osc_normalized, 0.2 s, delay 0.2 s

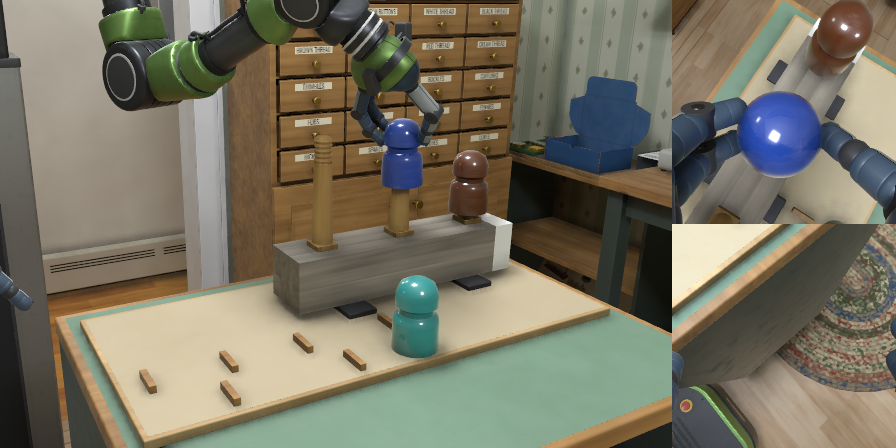R 515 -7 83, 39 43 -82, 80 -60 7, 126, tips 0 -75 146, 12 74 147, -12 74 147. L 497 539 238, -25 48 -84, 88 47 0, 43, tips 0 29 144, 12 -31 146, -12 -32 146. Base. Camera 1310 -27 433, -83 47 -32, 49 87 2

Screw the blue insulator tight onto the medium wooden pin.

[0.000, 0.000, 0.000, 0.000, 0.000, 0.000, -1.00, 0.000, 0.000, 0.000, 0.000, 0.000, 0.000, 0.000, 0.000, 0.000, 0.005, 0.002, -0.011, 0.000, 0.000, 0.000, 0.55, 0.000, 0.000, 0.000, 0.000, 0.000, 0.000, 0.000, 0.000, 0.000, 0.000, 0.000, 0.000]
